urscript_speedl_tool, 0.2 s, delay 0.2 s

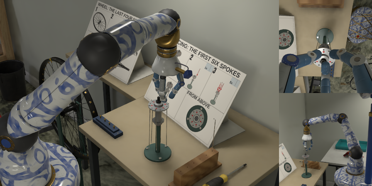R 77 689 1089, 1 100 1, -98 1 -19, 19, tips 0 -17 146, 15 9 147, -15 9 147. Base. Camera 1778, -1 53 85, 100 1 0

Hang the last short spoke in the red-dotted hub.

speedl(in_tool([0.085, -0.202, 0.033, 0.02, -0.01, 0.04]), a=5)
rq_move(222)
set_thumb([0.000, 0.000, 0.000])
set_index([0.000, 0.000, 0.000])
set_middle([0.000, 0.000, 0.000])
set_base([0.000, 0.000, 0.00])
